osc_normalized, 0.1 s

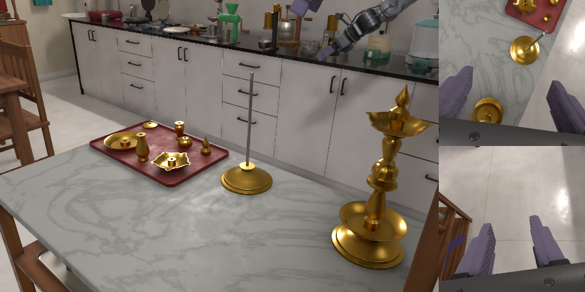R 570 -382 219, 73 0 -68, 1 -100 0, 45. L 414 370 466, 41 4 -91, 8 -100 -1, 94. Base. Camera 188 1068 524, 46 -77 -44, -86 -51 1

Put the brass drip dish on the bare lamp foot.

[0.000, 0.000, 0.000, 0.000, 0.000, 0.000, 0.04, 0.000, 0.000, 0.000, 0.000, 0.000, 0.000, -1.00, 0.059, -0.098, 0.071]
